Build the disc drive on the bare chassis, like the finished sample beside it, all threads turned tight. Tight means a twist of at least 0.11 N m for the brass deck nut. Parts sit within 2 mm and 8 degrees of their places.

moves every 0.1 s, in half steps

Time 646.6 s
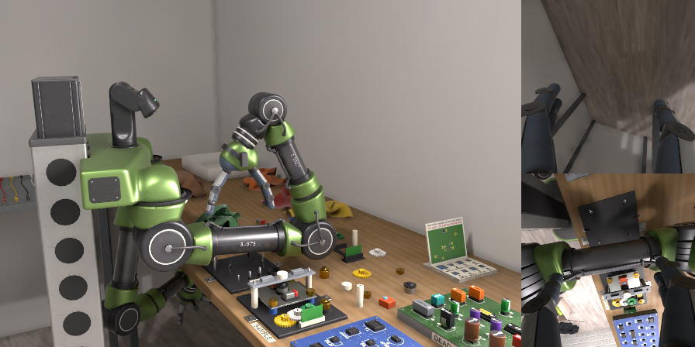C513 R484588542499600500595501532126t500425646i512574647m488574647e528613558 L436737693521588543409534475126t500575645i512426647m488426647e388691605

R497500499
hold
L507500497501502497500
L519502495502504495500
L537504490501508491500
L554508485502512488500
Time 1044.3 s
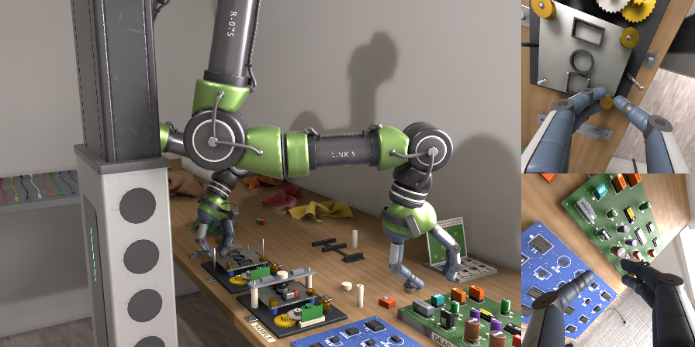C513 R571599461540591499591460491037t500472645i512527646m488526646e479535464 L467625563500600500417500444011t500516646i512490648m488485647e410528545

L496500501500644500500t500491497i500507497m500507498
L496500501500644500500t500489495i500508496m500508497
L499500503501644502500t500490496i500509496
L499498503501644502500
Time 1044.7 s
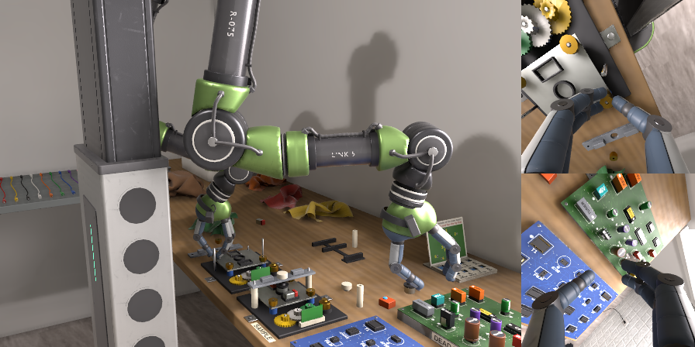C513 R571599461540591499591460491037t500472645i512527646m488526646e479535464 L467625563500600500403500523008t500514645i512490647m488487647e408529560

L501498502500644500500
L501498502500636500500t500493497i500507497m500505498
L501498502500596500500t500498499i500502499m500502499
L501498502502542499500t500501500i500499500m500499500
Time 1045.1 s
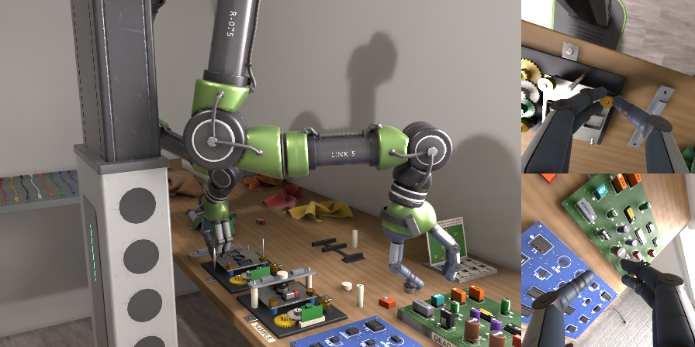C513 R571599461540591499591460491037t500472645i512527646m488526646e479535464 L467625564500600499440500580010t500515645i512489647m488486647e407527575

L500498500502470499500t500502500i500498500m500498500
L499500498502412499500t500503500i500497500m500497500
L499500496500376500500t500504500i500496500m500496500
L499500496500360500500m500497500
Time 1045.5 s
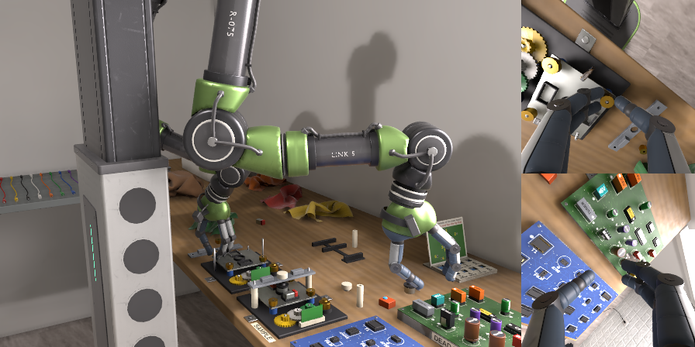C513 R571599461540591499591460491037t500472645i512527646m488526646e479535464 L467625564501600500410500544017t500518645i512485647m488483647e407528569

L499500498498356501500t500501500
L501500497498356501500i500497499
L501498497498356501500
L501498497500356500500
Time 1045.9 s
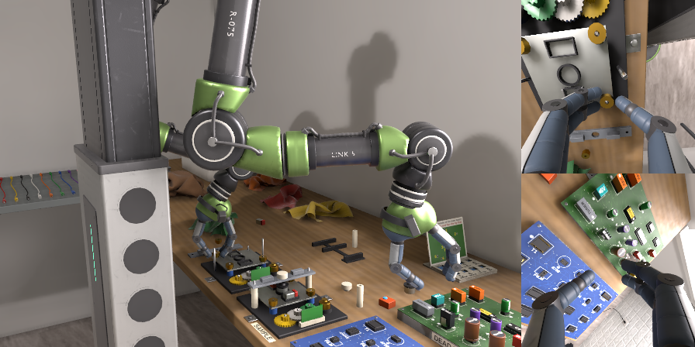C513 R571599461540591499591460491037t500472645i512527646m488526646e479535464 L467625563500600500407500464020t500519645i512482647m488482647e409529553

L501498497500356500500
L502500499500364500500t500496500i500504500m500505500
L502500499498404501500t500495500i500505500
L500500500498458501500t500495500m500505500
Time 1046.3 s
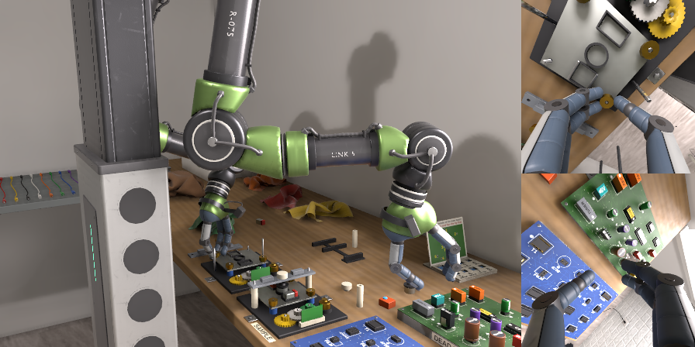C513 R571599461540591499591460491037t500472645i512527646m488526646e479535464 L467625563500600500451500413014t500516646i512485647m488485647e412528539

L498500501500530500500t500499500i500505500
L498500501500588500500t500501500i500505500m500501500
L496500501500624500500i500505500m500501499
L496500501500640500500t500497499i500501499m500503499
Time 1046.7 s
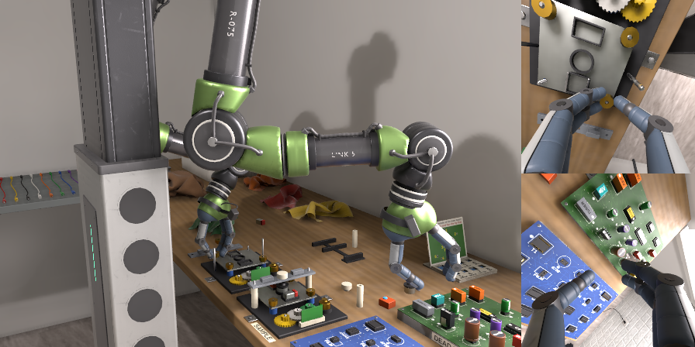C513 R571599461540591499591460491037t500472645i512527646m488526646e479535464 L467625563501600500417501444012t500517646i512488647m488485647e410528545

L496500501500644500500t500491497i500504498m500507498
L498498501501644502500t500489496i500507497m500508497
L499498503501644502500m500508497
L501498502500644500500i500508497
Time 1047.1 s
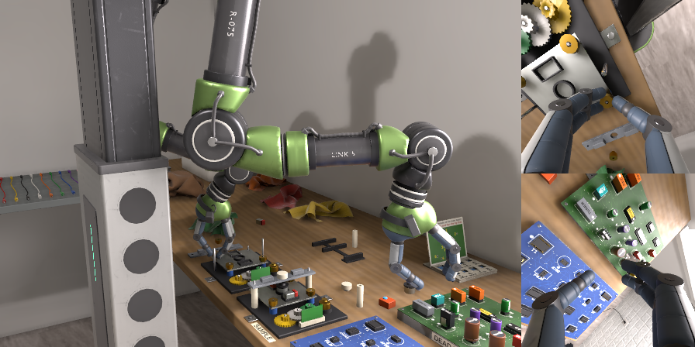C513 R571599461540591499591460491037t500472645i512527646m488526646e479535464 L467625563500600500403500523009t500514645i512488647m488487646e408529560

L501498502500644500500
L501498502500636500500
L501498502502598499500m500508497
L500498500502554499500t500490496
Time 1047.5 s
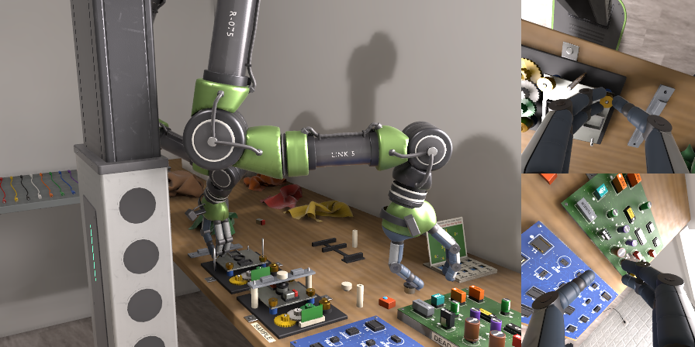C513 R571599461540591499591460491037t500472645i512527646m488526646e479535464 L467625564500600500440500580009t500514645i512489647m488487646e407527575

Li500508496
L500498500500506500500i500509496
Lm500508497
Lt500489496
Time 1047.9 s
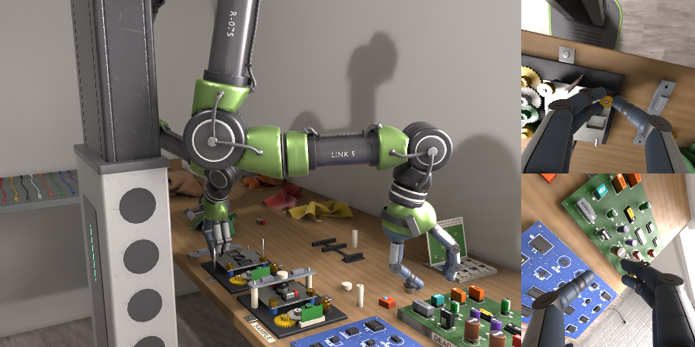C513 R571599461540591499591460491037t500472645i512527646m488526646e479535464 L467625564500600500444500583009t500514645i512489646m488488646e407527577

hold
L500498500500498500500t500495498i500504498m500504498
L500498500500496500500t500501500i500501500m500501500
L499498498500470500500t500502500i500499500m500499500
L499500498500428500500t500503500i500497500m500497500
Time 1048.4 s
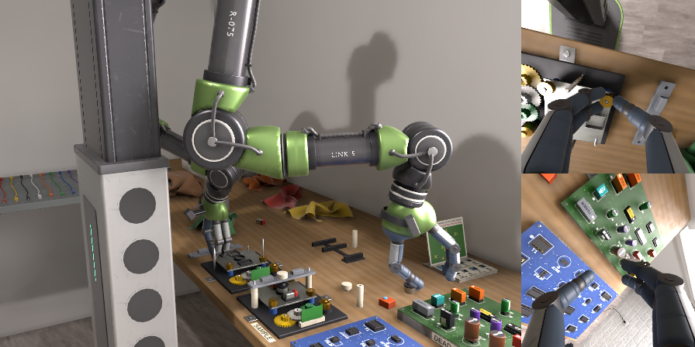C513 R571599461540591499591460491037t500472645i512527646m488526646e479535464 L467625564500600500441500581011t500516645i512488647m488486647e407527576

L499500498500388500500t500503500i500496500m500496500
L499500496500366500500
L499498496501358502500t500502500m500498500
L499498496499356503500t500501500i500498500
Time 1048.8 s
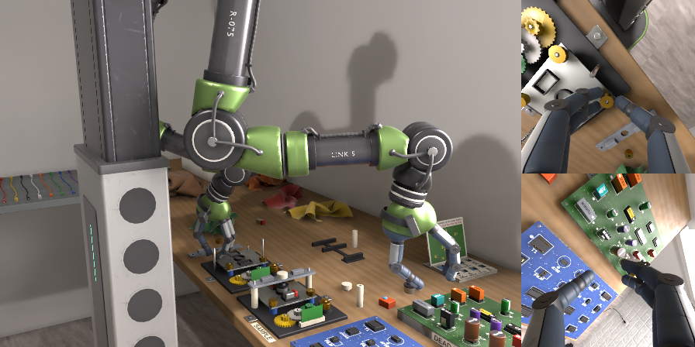C513 R571599461540591499591460491037t500472645i512527646m488526646e479535464 L467625563501600500403501525018t500518645i512484647m488483647e407529563

L501498497498356501500
L502500499500356500500
L502500499500356500500i500499500
L502500499500356500500m500499500
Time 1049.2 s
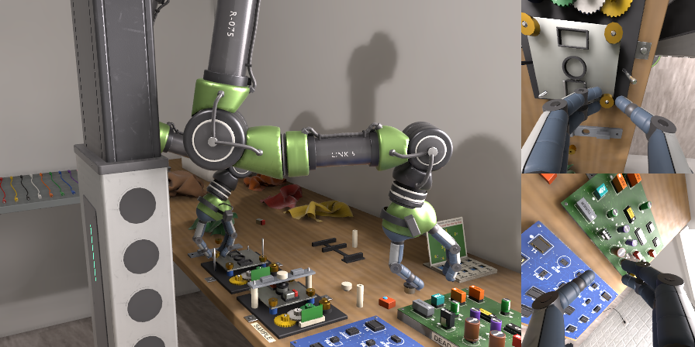C513 R571599461540591499591460491037t500472645i512527646m488526646e479535464 L467625563500600500416500445019t500519645i512483647m488483647e410529547

L501500497498384501500t500495500i500505500m500505500
L499500498500430500500
L497500499500496500500t500495500i500506500m500505500
L498500501500562500500t500500499i500506500m500501500
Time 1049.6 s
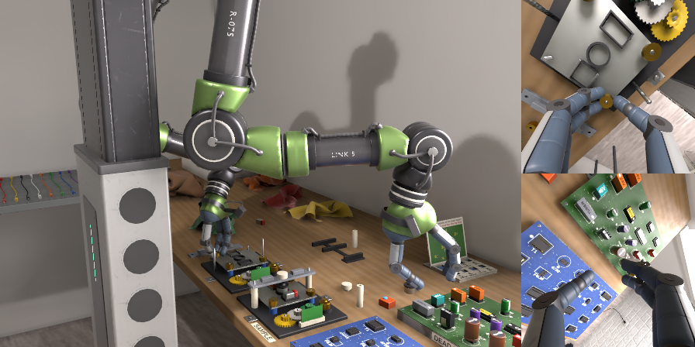C513 R571599461540591499591460491037t500472645i512527646m488526646e479535464 L467625563500600500451500413013t500515646i512486647m488485647e412528538

L498500501500608500500t500497499i500502499m500504499
L497500503500632500500t500492497i500504498m500507497
L497498503500642500500t500488495i500507496m500510496
L499498503500644500500t500488495i500509496m500510496
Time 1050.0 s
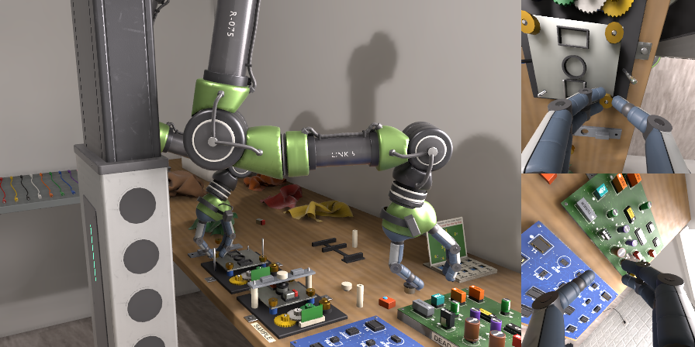C513 R571599461540591499591460491037t500472645i512527646m488526646e479535464 L467625563501600500407501462009t500514645i512488647m488487646e409529550

L501498502501644502500t500488495i500509496
L501498502501644502500
L501498502501644502500
L501498502500644500500
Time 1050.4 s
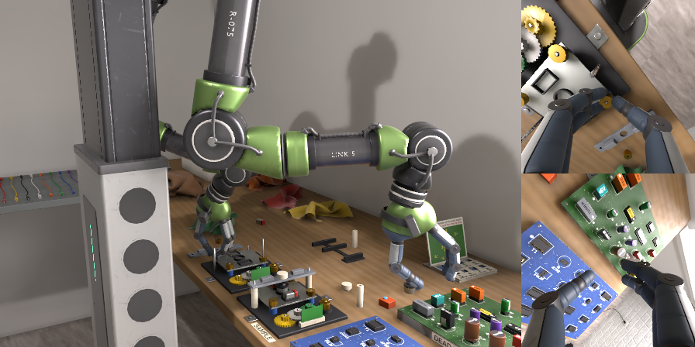C513 R571599461540591499591460491037t500472645i512527646m488526646e479535464 L466625564500600500410500543008t500513645i512489646m488487646e407528566

L501498502500618500500t500494498i500504498m500505498
Lt500499500i500500501m500500501
L500498500500506500500t500502500i500499500m500498500
L499498498500440500500t500503500i500498500m500497500
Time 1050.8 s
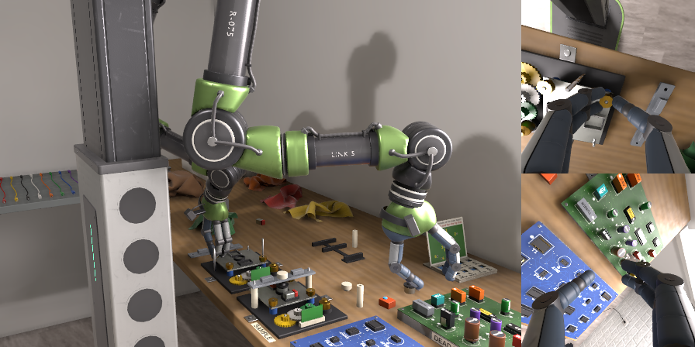C513 R571599461540591499591460491037t500472645i512527646m488526646e479535464 L467625564500600500440500580011t500515645i512487647m488486647e407527576

L500500496500392500500t500503499i500497499m500497499
L500500496500366500500t500502500
L499500496500358500500
L499498498501356502500
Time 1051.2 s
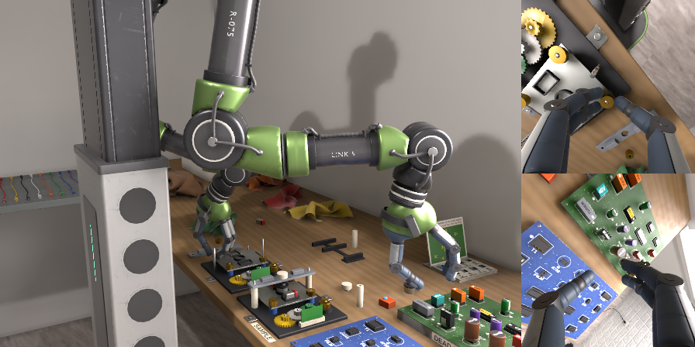C513 R571599461540591499591460491037t500472645i512527646m488526646e479535464 L467625563501600500403501525017t500518645i512485646m488483646e407529562

L499498498501356502500i500498500m500499500
L501498497498356501500t500501500
L501500497498356501500
L501500497500356500500
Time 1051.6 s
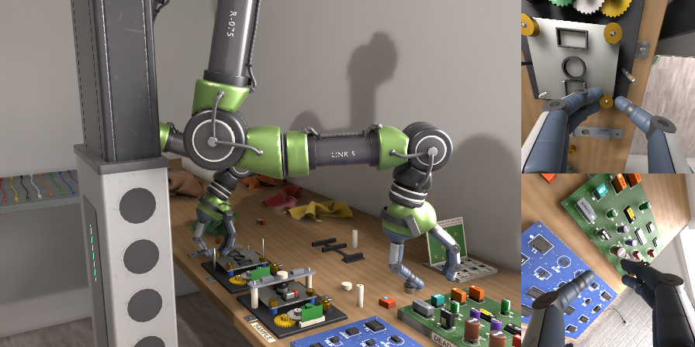C513 R571599461540591499591460491037t500472645i512527646m488526646e479535464 L467625563500600500416500446018t500518645i512483646m488482646e410529547

L502500499500382500500t500496500i500504500m500504500
hold
L498500501500494500500m500504500
L498500501500562500500t500501500i500504500m500499500
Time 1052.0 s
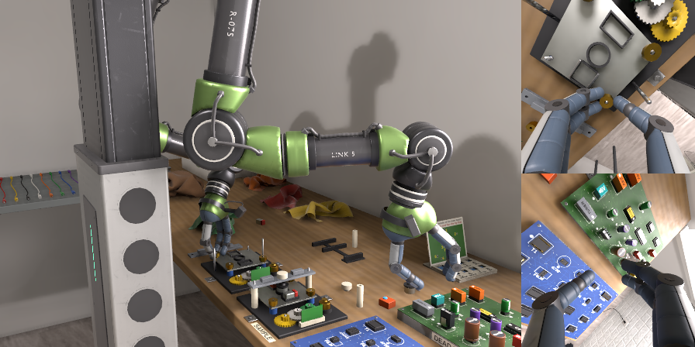C513 R571599461540591499591460491037t500472645i512527646m488526646e479535464 L467625563500600500451500413013t500516645i512486646m488484647e412528538

L496500501500608500500i500504500
L496500501500634500500i500504500
L497500503500642500500i500499500
L499498503501644502500t500495499i500503499m500504499
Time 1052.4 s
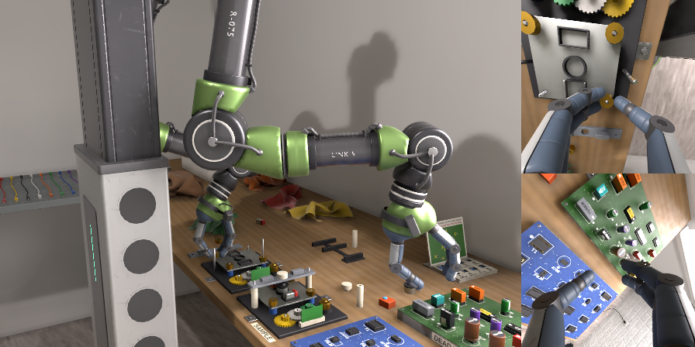C513 R571599461540591499591460491037t500472645i512527646m488526646e479535464 L467625563501600500407501462014t500517645i512487647m488484646e409529551

L498498501501644502500t500490497i500507497m500508498
L498498501501644502500t500487495i500510496m500510497
L501500502500644500500
L501500502500644500500t500493497i500506498m500505498
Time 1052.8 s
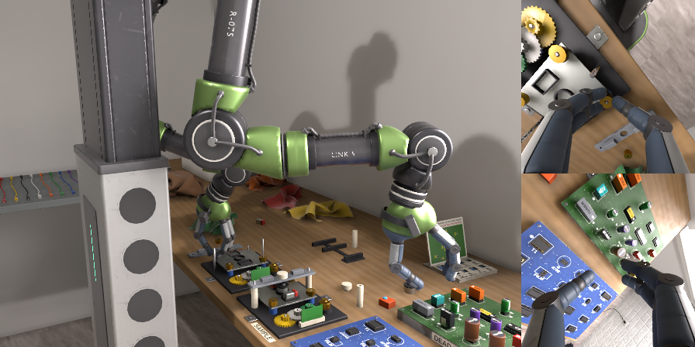C513 R571599461540591499591460491037t500472645i512527646m488526646e479535464 L466625564500600500410500543008t500514644i512489646m488487646e407528566

L501498502500618500500t500497499i500503499m500503499
Lt500500501i500499500m500499500
L500498500500504500500t500501500i500498500m500498500
L499500498500438500500t500502500i500497500m500497500
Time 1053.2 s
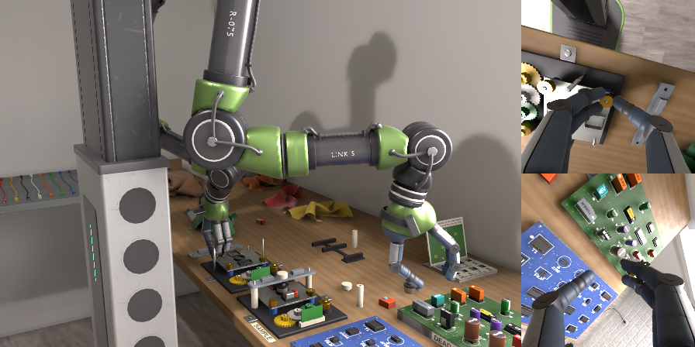C513 R571599461540591499591460491037t500472645i512527646m488526646e479535464 L467625564500600500440500580011t500515645i512487646m488486646e407527576

L499500498500392500500t500502500
L500500496500368500500t500502500
L500500496501358502500
L501500497501356502500
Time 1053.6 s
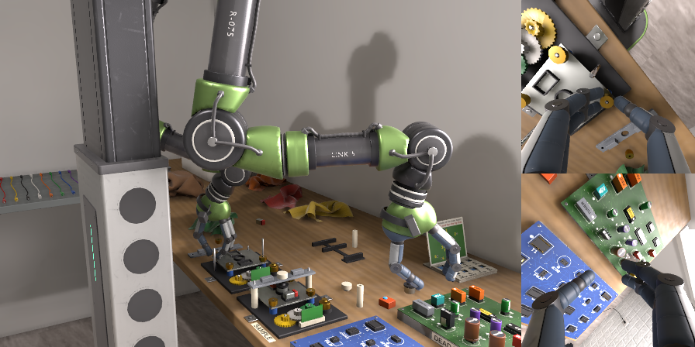C513 R571599461540591499591460491037t500472645i512527646m488526646e479535464 L467625563501600500403501525016t500517645i512486646m488484646e407529563

L501498497500356500500i500497500m500499500
L499498498500356500500t500501500
L499498498498356501500
L502500499498356501500
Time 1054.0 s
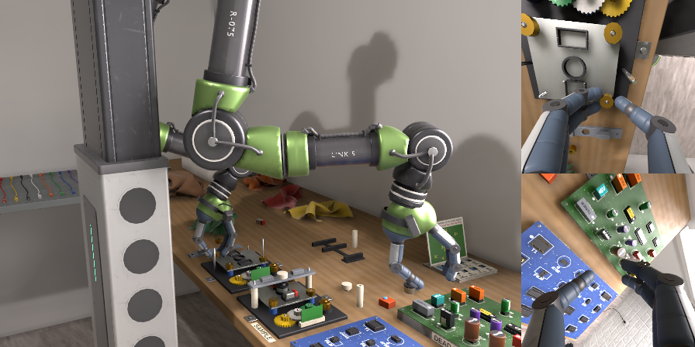C513 R571599461540591499591460491037t500472645i512527646m488526646e479535464 L467625563500600500416500446018t500518645i512483646m488483646e410529547

L502500499498382501500t500496500i500504500m500504500
hold
L500500500500496500500
L498500501500562500500t500501500i500504500m500499500
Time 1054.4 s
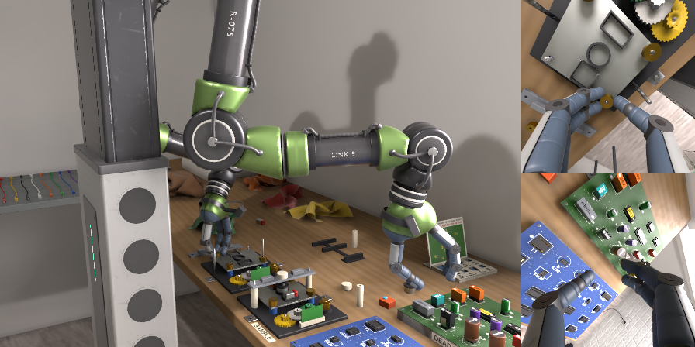C513 R571599461540591499591460491037t500472645i512527646m488526646e479535464 L467625563500600500451500413013t500516645i512486646m488485646e412528538

L496500501500608500500i500504500
L496500501500632500500i500504500
L496500501500642500500t500499500i500501500m500501500
L498500501500644500500t500494498i500504498m500504499
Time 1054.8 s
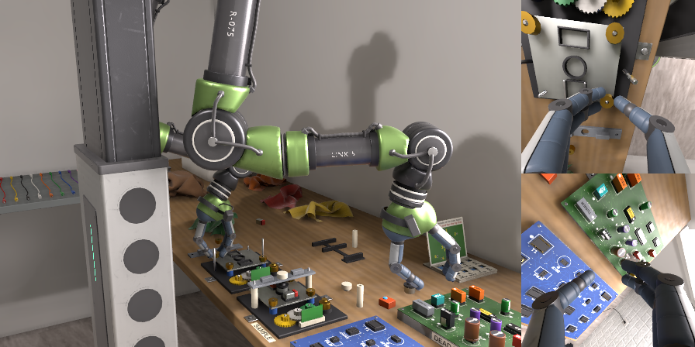C513 R571599461540591499591460491037t500472645i512527646m488526646e479535464 L467625563500600500407500462014t500517645i512488647m488484646e409529551

L498498501500644500500t500490496i500507496m500508497
L499498503500644500500t500488495i500509496m500509497
L500498504500644500500t500491497i500506498m500506498
L501498504502644499500t500493498i500504499m500504499
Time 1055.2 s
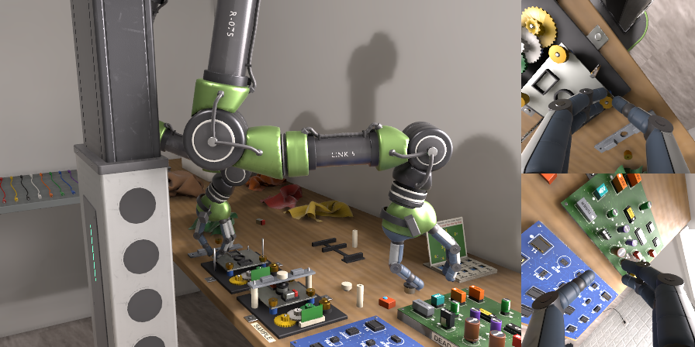C513 R571599461540591499591460491037t500472645i512527646m488526646e479535464 L466625563500600499410501543009t500514644i512490646m488487646e407528566

L501498502502620499500t500494498
L503498501502576499500i500505498
Lm500505498
hold
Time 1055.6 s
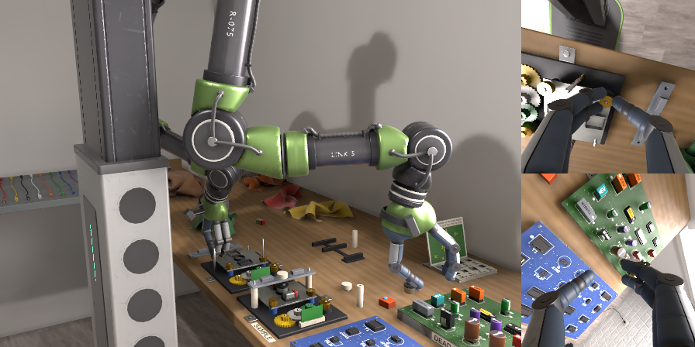C513 R571599461540591499591460491037t500472645i512527646m488526646e479535464 L467625564500600500444500583009t500514645i512489646m488486646e407527577

L500500500500502500500t500492497i500507497m500506498
Lt500491497i500508497
Lt500490496i500509497m500507498
Lt500492497i500506498m500505498
L502498499500496500500t500498499i500502499m500502499
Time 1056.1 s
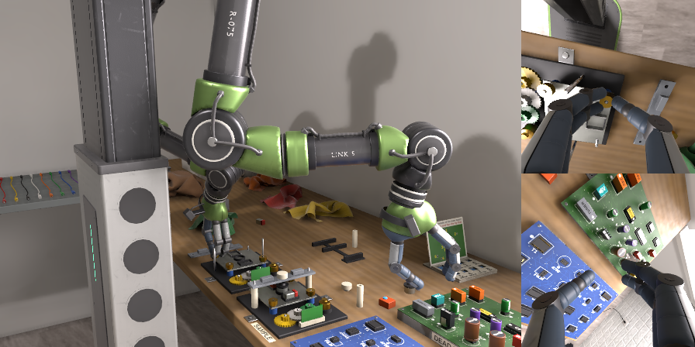C513 R571599461540591499591460491037t500472645i512527646m488526646e479535464 L467625564500600500445500583009t500514644i512489646m488487646e407527577

L502498499500486500500t500501500i500499500m500499500
L501500497500446500500t500503500i500498500m500498500
L499500498500404500500t500503500i500497500m500497500
L499500496500372500500
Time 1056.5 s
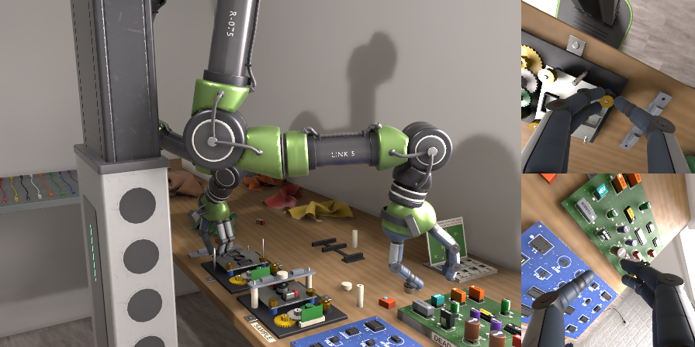C513 R571599461540591499591460491037t500472645i512527646m488526646e479535464 L467625564501600500421501561015t500517645i512486646m488484646e407528572

L499500496500360500500m500499500
L499500496500356500500
L501498497498356501500i500497500
L501498497498356501500t500501500m500499500
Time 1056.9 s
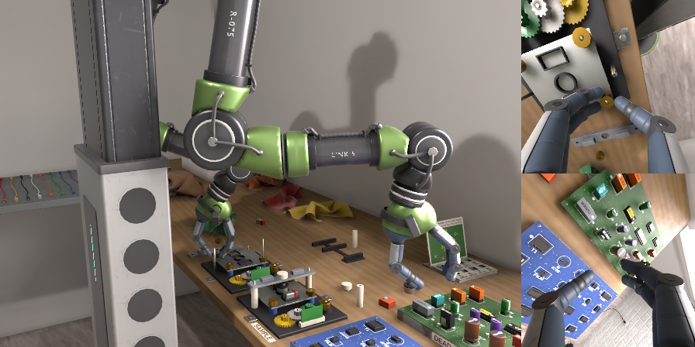C513 R571599461540591499591460491037t500472645i512527646m488526646e479535464 L467625563501600500401501484016t500518645i512484646m488484646e408529557

L502498499498356501500
L502500499498356501500
L502500499500364500500t500497501i500504501m500503501
L499500498500406500500i500504501
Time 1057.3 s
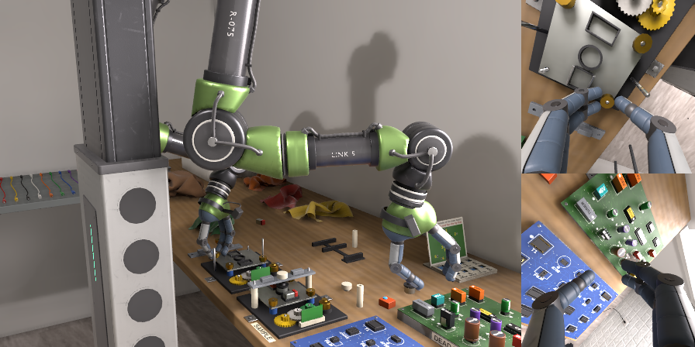C513 R571599461540591499591460491037t500472645i512527646m488526646e479535464 L467625563500600500443500418016t500517645i512484647m488484647e411528541

L499500498500460500500t500496500i500505500m500504500
L497500499500530500500t500495500i500507499
L498500501500586500500t500499500i500507499m500501499
L496500501500624500500t500498499i500503499m500504499
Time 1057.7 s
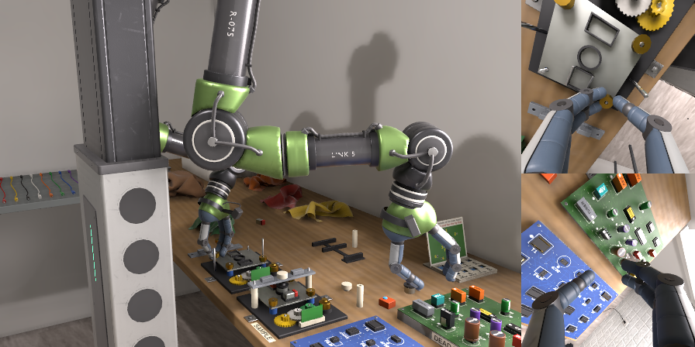C513 R571599461540591499591460491037t500472645i512527646m488526646e479535464 L467625563501600500430501429011t500515646i512490647m488485647e411528541

L497500503501640502500t500493497i500503498m500507498
L497500503501644502500t500490495i500504497m500508497
L499498503501644502500t500491496i500506497m500506498
L499498503500644500500i500507498m500506498
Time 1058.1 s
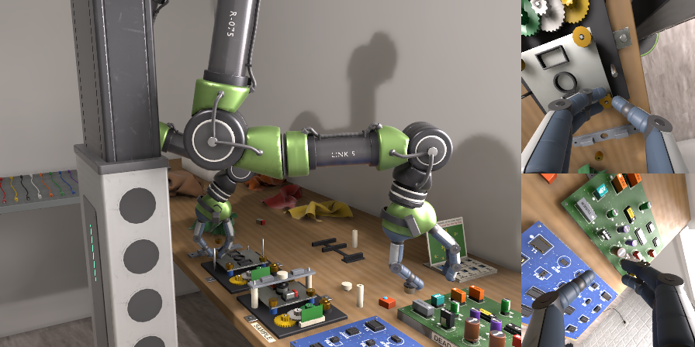C513 R571599461540591499591460491037t500472645i512527646m488526646e479535464 L467625563500600500400500503009t500514645i512489646m488487646e408529556

L501498502500644500500i500507498
L501498502500644500500t500491497m500507498
L501498502501636502500t500493498i500505498m500505498
L501498502501596502500t500498499i500502499m500502499
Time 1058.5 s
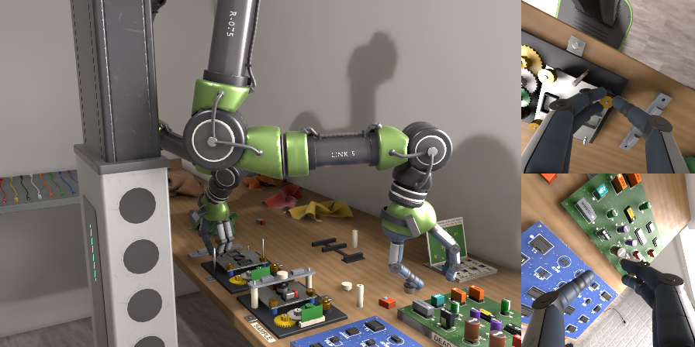C513 R571599461540591499591460491037t500472645i512527646m488526646e479535464 L467625564500600500432500574009t500514645i512489647m488487646e407528572

L500498500500542500500t500501500i500499500m500499500
L500498500500470500500t500502500i500498500m500498500
L499500498502412499500t500503500i500497500m500496500
L499500496500376500500i500497500
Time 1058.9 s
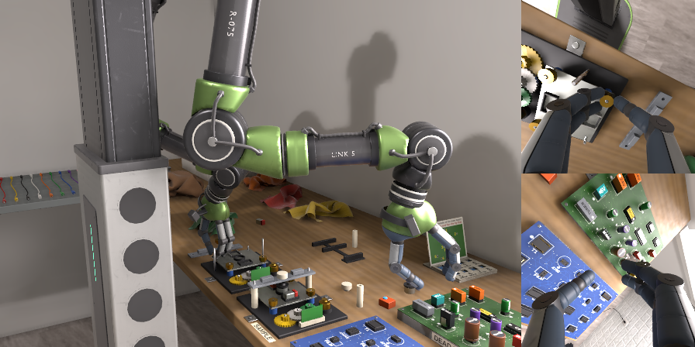C513 R571599461540591499591460491037t500472645i512527646m488526646e479535464 L467625564500600500421500561015t500517645i512486647m488484646e407528572

L499500496500360500500
L499498498500356500500
L501498497500356500500i500497500
L501500497498356501500t500501500
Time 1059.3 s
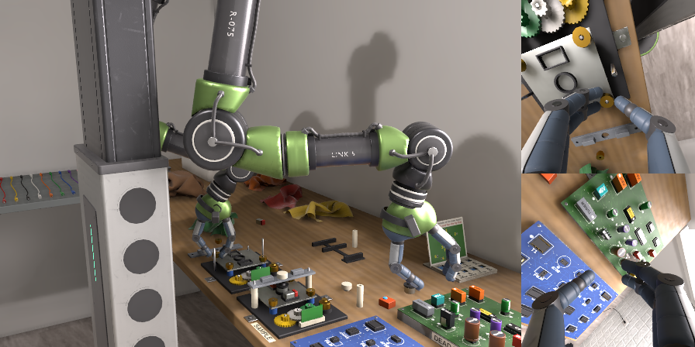C513 R571599461540591499591460491037t500472645i512527646m488526646e479535464 L467625563501600500401501484018t500518645i512483647m488483646e408529557

L501500497498356501500
L501500497498356501500
L502498499500364500500t500496500i500505500m500504500
L502498499500406500500i500506500m500505500
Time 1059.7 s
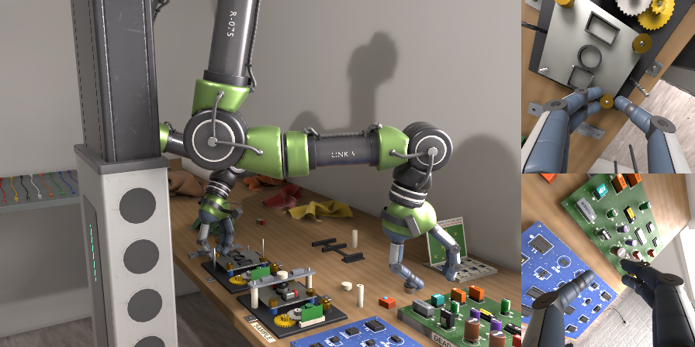C513 R571599461540591499591460491037t500472645i512527646m488526646e479535464 L467625563500600500443500418016t500517645i512484647m488484647e411528541

L500500500500458500500t500496500
L498500501500530500500t500501500i500506500m500501500
L496500501500588500500i500506500
L496500501500624500500t500497499i500503499m500503499
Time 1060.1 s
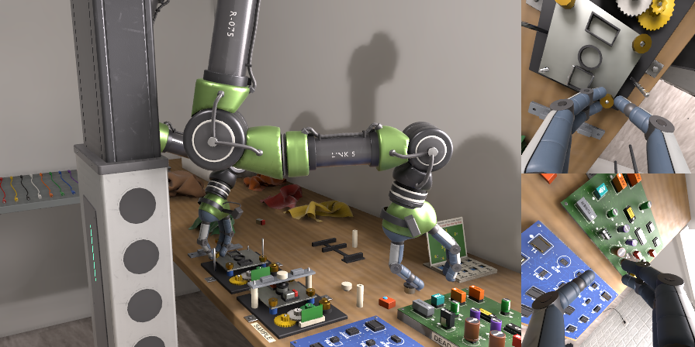C513 R571599461540591499591460491037t500472645i512527646m488526646e479535464 L467625563501600500430501429013t500517645i512489648m488485647e411528541

L496500501500638500500t500491497i500505497m500507498
L496500501501644502500t500487495i500508495m500510496
L498500501501644502500t500492497i500507497m500507498
L499498503501644502500i500507497
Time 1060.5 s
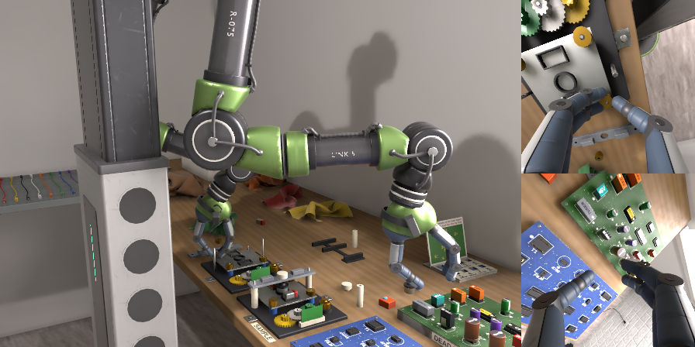C513 R571599461540591499591460491037t500472645i512527646m488526646e479535464 L467625563500600500400500503009t500514645i512489647m488487646e408529556

L499498503501644502500m500506498
L501498502500644500500
L501498502500636500500t500495498i500505498m500505498
L501498502500596500500t500498499i500502499m500502499
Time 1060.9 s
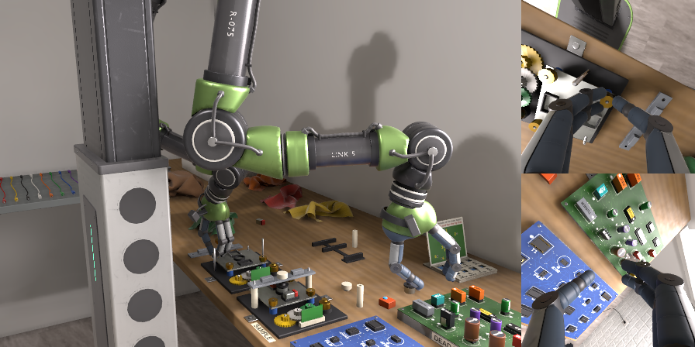C513 R571599461540591499591460491037t500472645i512527646m488526646e479535464 L467625564500600500432500573009t500514645i512489647m488487646e407528572

L500498500500542500500t500501500i500499500m500499500
L500500500500470500500t500502500i500498500m500498500
L499500498500414500500t500503500i500497500m500497500
L499500496500378500500m500497500
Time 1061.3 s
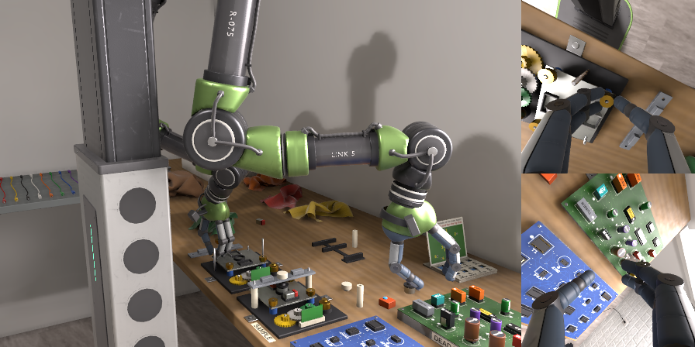C513 R571599461540591499591460491037t500472645i512527646m488526646e479535464 L467625564501600500421501561015t500517645i512486647m488485647e407528572

L499498496501372502500t500497501i500501500m500504500
L499498498501408502500i500501500
L500500500501460502500
L500500500500530500500t500498499i500502499m500502499
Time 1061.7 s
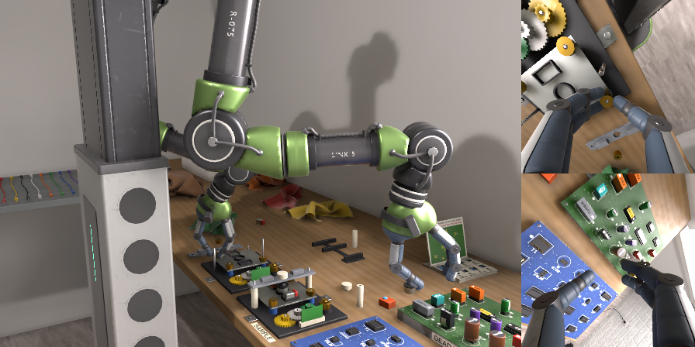C513 R571599461540591499591460491037t500472645i512527646m488526646e479535464 L467625563500600500402500520012t500515646i512486647m488486647e408529561

L500500500500586500500t500494497i500505498m500504498
L499500503500622500500t500490495i500508497m500507497
L501500502500628500500t500489495i500508497m500508497
L501498502500596500500t500492497i500506498m500507498
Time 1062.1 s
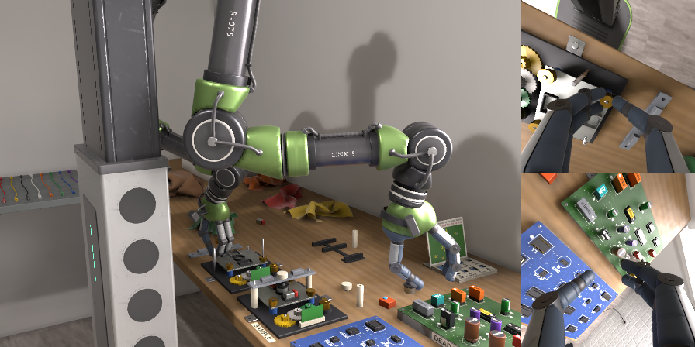C513 R571599461540591499591460491037t500472645i512527646m488526646e479535464 L467625564500600500432500574009t500514645i512488646m488487646e407528572

hold
hold
Lm500507497
hold
